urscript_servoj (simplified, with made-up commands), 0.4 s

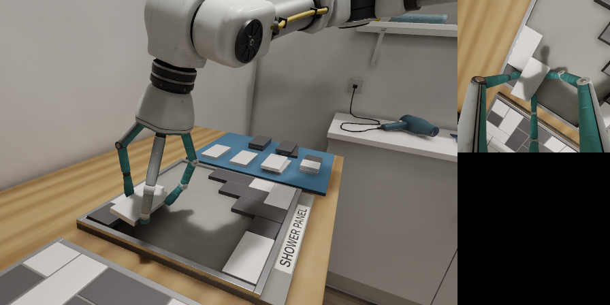R joints 86 32 -104 103 70 -72 -101, 622 -82 49, 21 -1 -98, -98 5 -21, 62, tips 0 -39 199, 31 18 199, -31 19 199. Torso joints 462. Base. Camera 373 253 303, 30 -88 -36, -93 -35 8
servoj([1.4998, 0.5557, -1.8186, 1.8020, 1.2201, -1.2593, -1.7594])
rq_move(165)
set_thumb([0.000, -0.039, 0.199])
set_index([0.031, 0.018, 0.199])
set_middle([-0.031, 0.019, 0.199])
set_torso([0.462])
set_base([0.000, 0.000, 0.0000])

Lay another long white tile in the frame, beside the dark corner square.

servoj([1.4837, 0.5427, -1.8250, 1.7790, 1.2148, -1.2512, -1.7653])
rq_move(187)
set_thumb([0.000, -0.032, 0.198])
set_index([0.029, 0.013, 0.199])
set_middle([-0.029, 0.014, 0.199])
set_base([0.000, 0.000, -0.0002])
